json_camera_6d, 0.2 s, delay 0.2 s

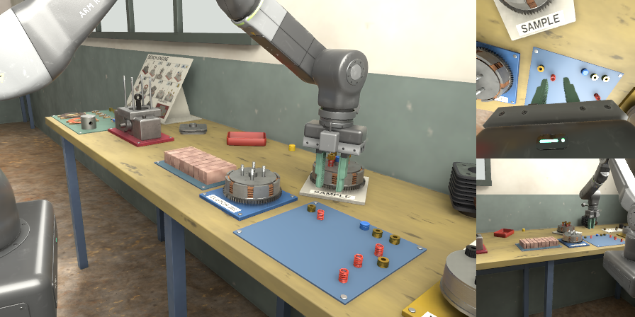R 186 50 771, -2 95 31, 86 17 -48, 31. Base. Camera 360, 2 -95 -31
{"arm": {"position": [0.186, 0.050, 0.771], "rotation": [0.507, -0.259, 0.822, 0.862, 0.174, -0.477], "gripper": 0.031}, "base": [0.000, 0.000, 0.000]}

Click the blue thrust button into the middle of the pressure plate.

{"arm": {"position": [0.248, 0.090, 0.737], "rotation": [0.373, -0.279, 0.885, 0.928, 0.130, -0.350], "gripper": 0.031}, "base": [0.000, 0.000, 0.000]}
